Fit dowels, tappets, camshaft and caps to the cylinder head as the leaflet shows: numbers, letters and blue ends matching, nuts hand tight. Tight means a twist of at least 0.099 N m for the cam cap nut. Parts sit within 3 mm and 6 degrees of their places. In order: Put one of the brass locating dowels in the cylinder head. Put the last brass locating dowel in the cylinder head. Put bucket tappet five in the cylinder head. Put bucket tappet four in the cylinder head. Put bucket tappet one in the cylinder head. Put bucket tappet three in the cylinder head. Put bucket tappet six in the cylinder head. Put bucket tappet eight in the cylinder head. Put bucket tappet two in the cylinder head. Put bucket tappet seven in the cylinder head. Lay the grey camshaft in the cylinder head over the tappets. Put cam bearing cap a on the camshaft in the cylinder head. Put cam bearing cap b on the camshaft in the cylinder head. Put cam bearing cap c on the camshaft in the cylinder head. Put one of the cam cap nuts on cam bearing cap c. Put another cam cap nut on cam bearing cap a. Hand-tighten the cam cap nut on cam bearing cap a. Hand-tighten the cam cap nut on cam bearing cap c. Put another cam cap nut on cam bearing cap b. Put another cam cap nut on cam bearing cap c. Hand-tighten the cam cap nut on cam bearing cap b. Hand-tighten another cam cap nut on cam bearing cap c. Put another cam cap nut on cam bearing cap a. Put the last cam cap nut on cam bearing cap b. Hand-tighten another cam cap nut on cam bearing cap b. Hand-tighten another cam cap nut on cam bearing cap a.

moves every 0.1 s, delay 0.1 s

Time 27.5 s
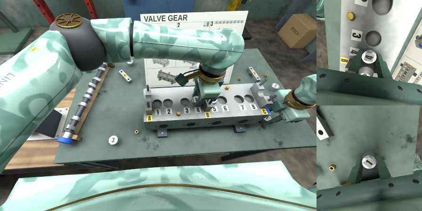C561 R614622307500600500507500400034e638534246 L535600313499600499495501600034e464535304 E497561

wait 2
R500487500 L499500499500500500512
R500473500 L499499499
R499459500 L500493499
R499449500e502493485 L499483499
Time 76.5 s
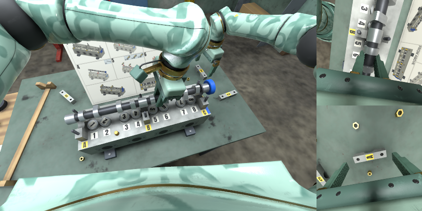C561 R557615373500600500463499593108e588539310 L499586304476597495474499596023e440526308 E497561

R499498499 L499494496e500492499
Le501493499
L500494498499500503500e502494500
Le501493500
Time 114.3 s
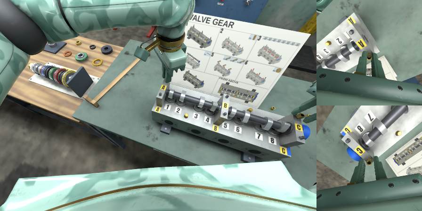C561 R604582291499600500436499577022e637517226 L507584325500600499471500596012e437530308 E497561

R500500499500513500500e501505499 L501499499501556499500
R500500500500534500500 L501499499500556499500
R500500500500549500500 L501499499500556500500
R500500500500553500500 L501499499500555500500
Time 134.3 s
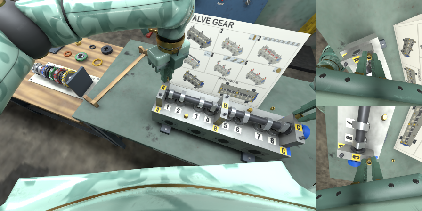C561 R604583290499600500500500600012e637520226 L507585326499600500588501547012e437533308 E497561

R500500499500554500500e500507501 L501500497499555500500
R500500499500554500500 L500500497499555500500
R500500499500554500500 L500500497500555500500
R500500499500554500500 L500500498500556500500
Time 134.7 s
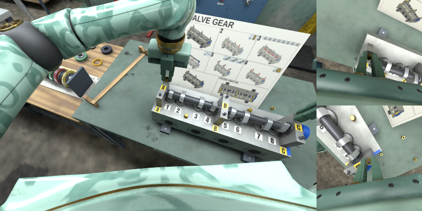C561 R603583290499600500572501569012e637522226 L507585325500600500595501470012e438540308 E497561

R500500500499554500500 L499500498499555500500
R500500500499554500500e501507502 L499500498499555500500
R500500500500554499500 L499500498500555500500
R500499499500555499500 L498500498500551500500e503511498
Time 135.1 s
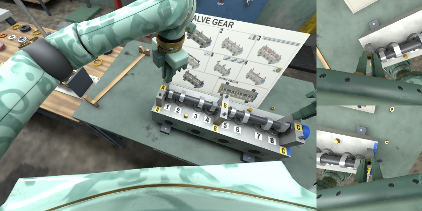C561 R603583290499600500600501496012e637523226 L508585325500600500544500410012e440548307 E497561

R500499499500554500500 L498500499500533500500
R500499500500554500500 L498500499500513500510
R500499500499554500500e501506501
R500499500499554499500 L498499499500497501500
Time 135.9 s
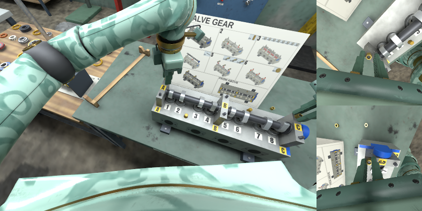C561 R603584291499600500492500400012e638527226 L507585325499600500528500404022e440547307 E497561

R500499500499554500500 L500499500499446500500
R500499500500554500500 L499499500499446500500e496483502
R500499500500554500500 L499499499500446499500
R500499500500551500500 L500499499500450499500
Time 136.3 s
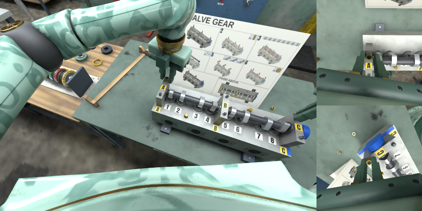C561 R604583290499600500423499437012e638529226 L507584325500600500589500454022e438539308 E497561

R500499500500532500500 L500499500500469500500
L500500500500489500500
R500499500500502500500
hold
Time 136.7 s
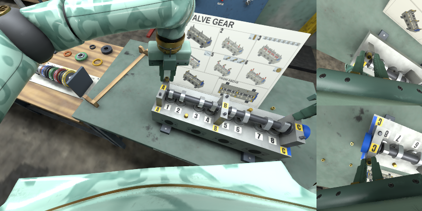C561 R604583290499600501402499480012e638529226 L507584325500600500600500500022e437534308 E497561

hold
L500499499500478500500
R500499500500499500510 L500499499500456500500
L500499500500447500500
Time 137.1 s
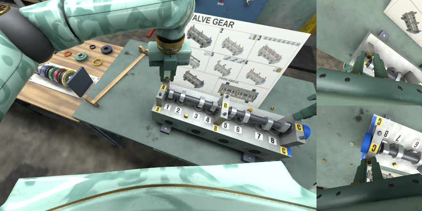C561 R604583290499600500402499481012e638529226 L507584325500600500599500512022e437533308 E497561

R499499499500496500500 L500499500499446500500
R499500499500478500500e500502501 L500499500499446500500
R500500499500458500500 L500499499500446499500
R500499500500448500500 L500499499500446499500
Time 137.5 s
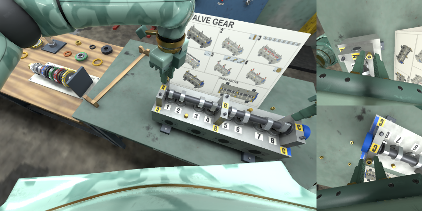C561 R604583290499600500406499467022e638529226 L507584325500600500560501580022e438524308 E497561

R500499499500446500500 L500499500500446500500
R500500500501446500500 L500499500500446500500
R500500500501446500500e500498499 L500499500500446500500
R499499499501446500500 L500499499499446499500
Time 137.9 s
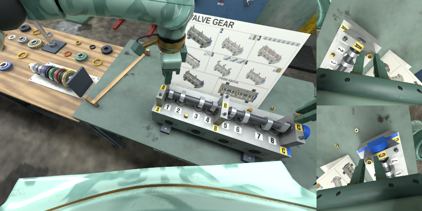C561 R604583291499600500456500410022e638527226 L507585325500600500484500599022e439515307 E497561

R499499499501446500500 L500499499499446499500
R500500499500446500500 L500500500500446500500
R500500500500446500500e500497502 L500500500500446500500
R500500500501446500500 L500499499500447499500
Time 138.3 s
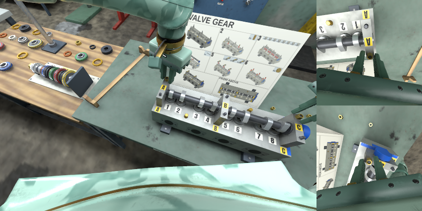C561 R604583290499600500535500406022e638525226 L508585325500600500418500557022e442507304 E497561

R500499500501446500500 L500499499500447499500
R500499499500446500500e500497500 L500499500500446500500e509487494
R500499500500446500500 L500499500499450500500
R500500500501446500500 L500500500499468500500
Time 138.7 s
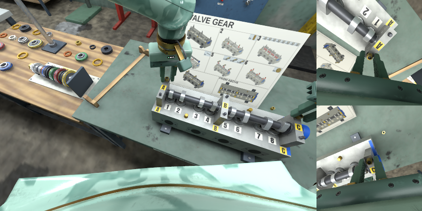C561 R604583291499600500592501460022e638524227 L508585325500600500402500480022e446500301 E497561

R499500499501446500500 L500500499500489500478
R499499499500446500500e500498500
R500499500500446500500 L499500500500504499500
R501499501501446501500 L501500500500522499500
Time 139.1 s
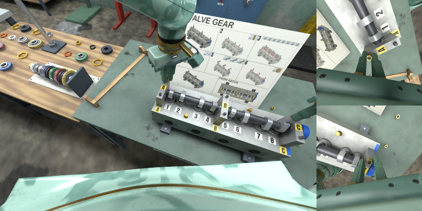C561 R604583290500600500592500538022e638522227 L507585325499600500411499453012e448498300 E497561

R500500500500446501500 L500500500501543500500
R500500499500446500500e500497499 L501500500501553500500
R500500499501446500500 L501499501500555500500
R500499500501446500500 L501499501500555500500
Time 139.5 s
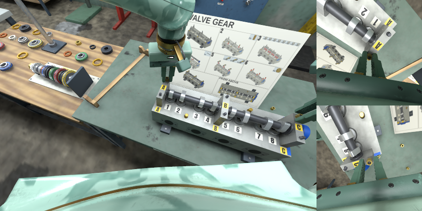C561 R604583290499600500536500593022e637520226 L507585325500600500400499503012e444503303 E497561

R500500500500446500500 L501499501500554499500
R500500500500446500500e500498501 L502499501500554499500
R500500499500450500500 L502499500500555499500
R501500499500468500500 L502499500501555500500
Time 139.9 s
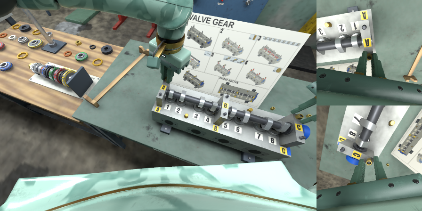C561 R604583291499600500458499591022e637518226 L507585325499600499433500574012e440513306 E497561

R501501499500488500478 L502499500501554499500
L502499500500555499500
R500500500500504500500 L502499499500555500500
R500500500500523500500 L502499499500555500500
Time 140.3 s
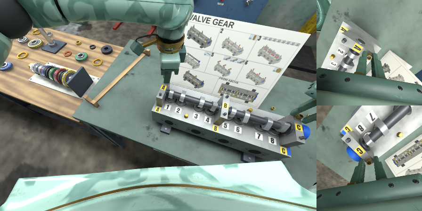C561 R604583290499600500434499575022e637518226 L507585325499600500507500600012e438521308 E497561

R500500499500544500500 L502499499500555499500
R500499499500553500500e501507499 L502499498500554499500
R500499500500555500500 L502499498500554499500
R500499499500555500500 L502499498500555500500
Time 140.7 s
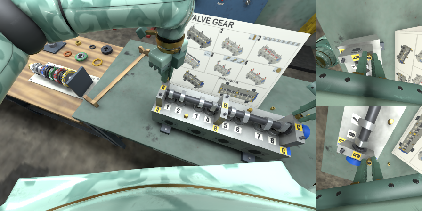C561 R604583290499600500481500598013e637519226 L507585325499600500576500565012e437530308 E497561

R500499499500555500500 L501499498500555500500
R500499499500555500500e501506500 L501499497500555500500
R500499499500555500500 L500499497499555500500
R500499499500555500500 L500499497499555500500
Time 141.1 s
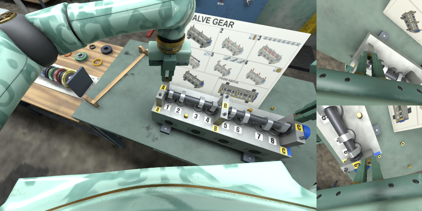C561 R603584290499600500559500581012e637521226 L507585325499600501600501490012e438537308 E497561

R500499499500556500500 L500499497499555500500
R500499499499555500500e501506501 L499499498500555500500e505522497
R500499499499555500500 L499500498500555500500
R500499499500555500500 L498500498500555500500
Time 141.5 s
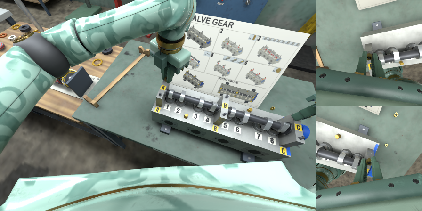C561 R603584290499600500599501512012e637523226 L508585325500600500562500421012e440546307 E497561

R500499499500555499500 L498500498500552500500e503510498
R500499499499555499500 L499500499500533500500
R499499500499555500500e501507502
R499499500499556500500
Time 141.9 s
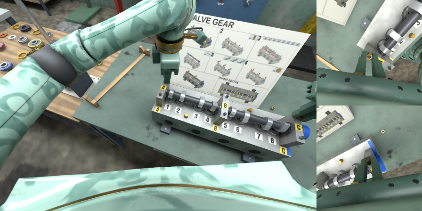C561 R604584290499600500576501435012e638524226 L507585325500600500499500400014e441551306 E497561

R499499500500555500500 L500500499500501500500
R499499500500555500500
R499499499500555500500e500506500
R499499499499555500500
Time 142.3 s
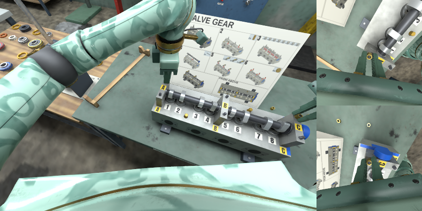C561 R604584291499600500504501400012e638526226 L507585325500600500497500400014e441551306 E497561

R499499500499555500500
R499499500499555500500
R499499500500552500500e501506498
R500498499500534500500
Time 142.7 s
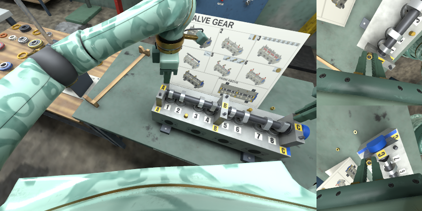C561 R604584291499600500431500428013e638528227 L507585325500600500497500400014e441551306 E497561

hold
R500499499
hold
R500499499500500500510 L500500499500500500510
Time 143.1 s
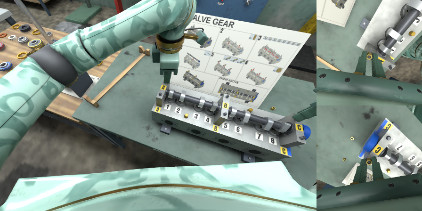C561 R604583290499600500413500451014e638529226 L507584325500600500497500400014e441551306 E497561

hold
hold
hold
R500498500 L500498500
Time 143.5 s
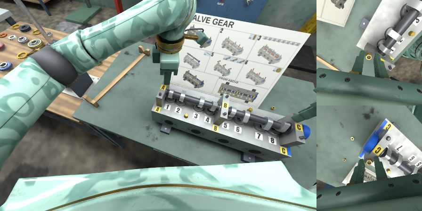C561 R604583290499600500413500451024e638529226 L508585325500600500497500400024e441551306 E497561

R500493500 L500492500
R498486501500499500500 L498486500500498500500
R492478509500492500500 L489481504500486500500
R484473520500482500503 L478479509500473500503
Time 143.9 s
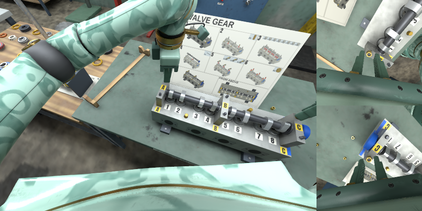C561 R603579291499600500413500450024e638529227 L507581325500600500501500400024e441548307 E497561

R475478530500473500500 L470483512499464500500
R469487537500467500500 L467490513499459500500
R467495540500464500500 L467496514500458500500
R467499541501464500500 L467499513500459500500
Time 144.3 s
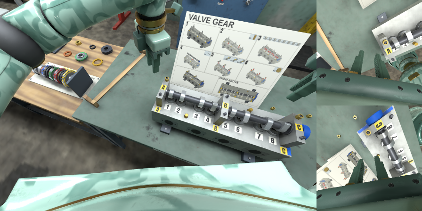C561 R592571304499600500441499419027e638530246 L494575331500600500553500415027e430537308 E497561

R467503540501464500500e484503554 L470505511500463500500
R468506538501465500500 L475510510500469500500
R473511533501469500500 L485509506500482500500
R479515526501476501500
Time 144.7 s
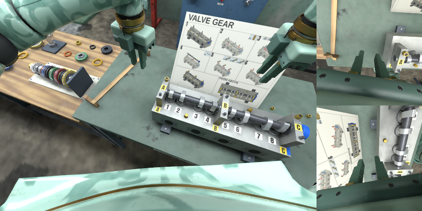C561 R578573321499600500490500401027e632532270 L483578336500600500588500452027e419534306 E497561

R488510514501487501500
L501499499500500501500
R500500500
R501500500501500500500
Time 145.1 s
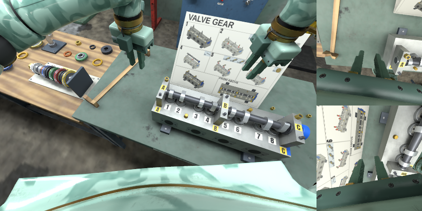C561 R574577326499600500507500400027e627534278 L482578336499600500589500454027e418535305 E497561

hold
B500495494
B499487482
L503499499 B497479469
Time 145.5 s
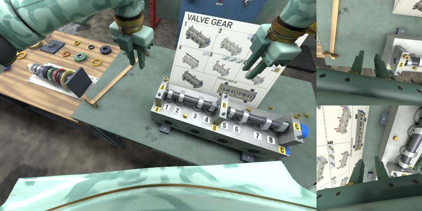C561 R575576327499600500507501400027e628534279 L482579336500600500589500454027e418534305 E497561

B496471457
B495463447
B494457438
B493453431
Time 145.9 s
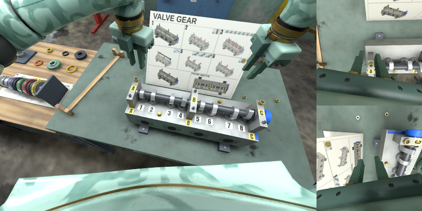C561 R574577327499600500507501400027e624534281 L482578336499600500589500454027e414534303 E497561

B492450427
R500499498 B491448425
B491448425
B492451428
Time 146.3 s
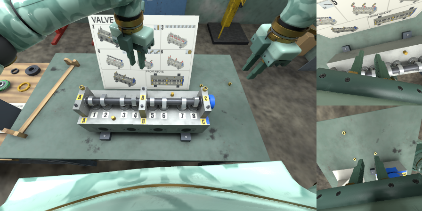C561 R574577326499600500507501400027e623534281 L482578336499600499589500454027e413534303 E497561

B493454434
B494459441
B496466450
B497474462
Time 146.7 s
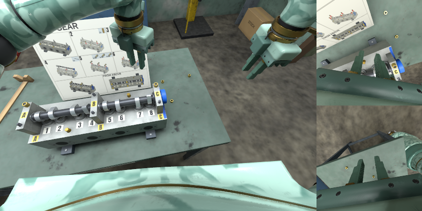C561 R574577326499600501507501400027e624534280 L482578336499600499589501454027e414534304 E497561

B498482474
B499490487
hold
hold
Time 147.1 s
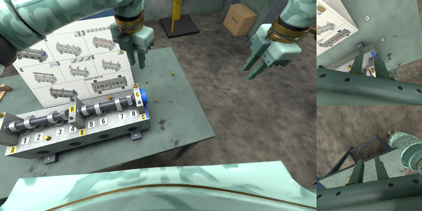C561 R574577327498600501507501400027e627534278 L482578336499600500589501454027e417534305 E497561

hold
hold
hold
E511491
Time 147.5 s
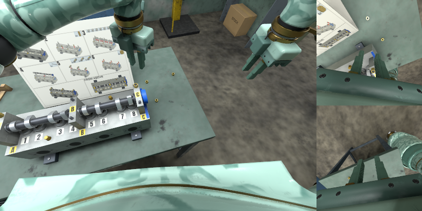C561 R574577327499600501507501400027e627534278 L482578336499600500589501454027e418534305 E497561

E534472
E556454
E562448
E546461
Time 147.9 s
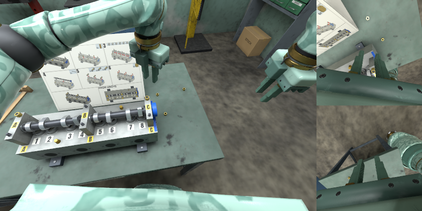C554 R587579313499600501492501400027e632536257 L497580335499600500581501441027e429536314 E505554

hold
hold
hold
hold
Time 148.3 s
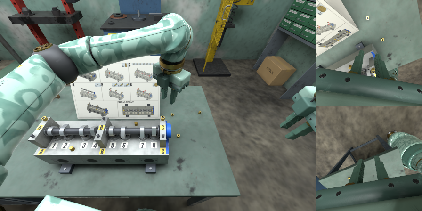C548 R596580300499600501480501402027e634537239 L509582333499600500573501432027e440538321 E512548

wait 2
R489502514500498500500 L502507505500482500500
R479506529500496500500 L505514511500465500500
R474512537500495500500 L505519515500458500500
R473517538500495500500 L505521515500457499500
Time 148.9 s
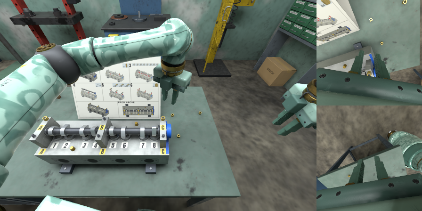C548 R591582306499600500483500402027e632538246 L511585335499600500588501452027e441538321 E512548

R472520537501495500500 L506522514501458499500
R473522537501494499500 L506523513501458500500
R473524538501494500500 L506524513500458500500
R473524538501495500500 L506525514500458499500
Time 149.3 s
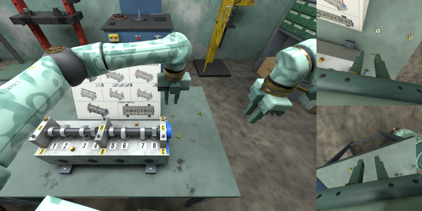C548 R580590322499600500490500400027e622542263 L513595341499600500599501514027e445540321 E512548

R474525537501495500500 L505526514501458499500
R474525536501495500500 L505527513501458500500
R475527535501495500500 L506531513501458500500
R475529535501495499500 L506534513501459500500
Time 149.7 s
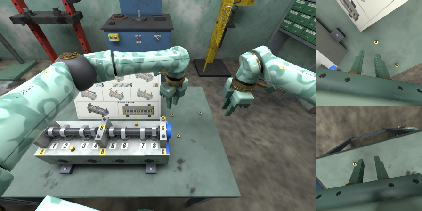C548 R569601338499600499498499400027e608547277 L516607347499600499572501570027e450543320 E512548

R476530534501495499500 L504535511500466499500
R477531531501495500500 L503532508500476499500
R482532525 L501520504501487500500
R487529518502498500500 L501507500
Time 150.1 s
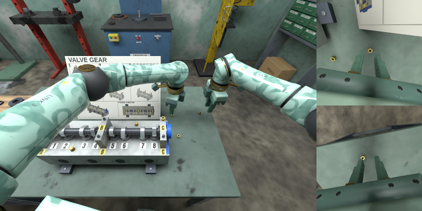C548 R559614352499600499505499400027e590553287 L518621352500600499529501596027e456551318 E512548

R493518509
R498506503501499499500 L500499499
hold
hold
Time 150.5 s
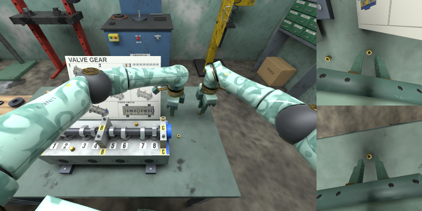C548 R555622357500600499507499400027e580556290 L518623352500600500526500597027e457552317 E512548

hold
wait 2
L501499499
hold
hold
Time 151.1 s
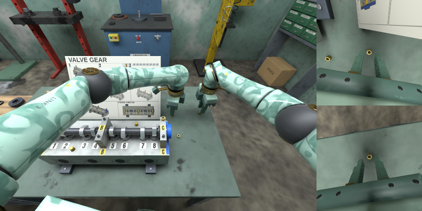C548 R555622357500600500507500400027e580556290 L518623352500600500526500597027e457551317 E512548

L500499500
hold
R501503499 L500504500
R501510499500501501500 L501511499500501500500
R501515499 L501516499500502500500
R500514499 L501516499
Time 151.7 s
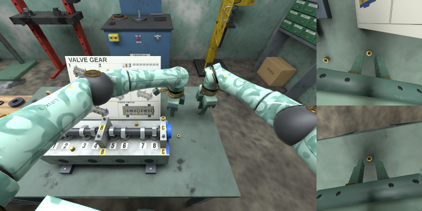C548 R556625357499600500507500400027e580557289 L518626352500600500527500596027e458553317 E512548

R499511499 L501511500
R500506499 L500506499
R500502500
L500500500
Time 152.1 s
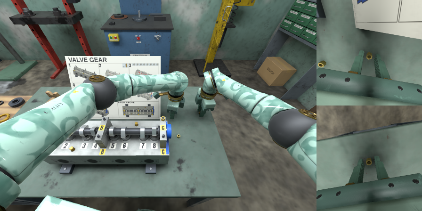C548 R556629357499600500507500400027e578560289 L519631352500600500528500596027e460556316 E512548

L500500500
hold
R500500499501500500473 L500499499500500499473
hold
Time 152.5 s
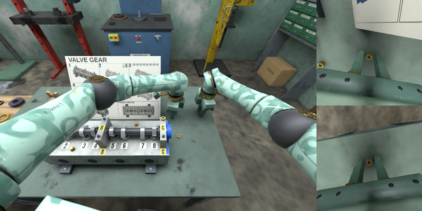C548 R555629357499600500507500400027e578560289 L519631352500600500528500596027e460556315 E512548

R500499499500500500500
hold
hold
hold
R500488499500499500500 L500489500
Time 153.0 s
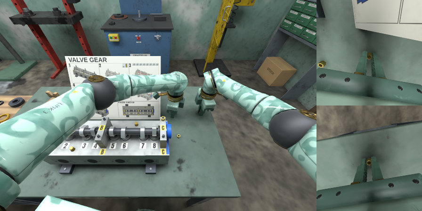C548 R555629357499600500507500400012e578560289 L519631352501600500528500596012e459556316 E512548

R498476498500495500500 L499476499500499500500
R493466492500481500500 L494463496500494500500e485475509
R487463485500466500500 L487456492499487501500
R484465482499458500500 L478455488499478500500
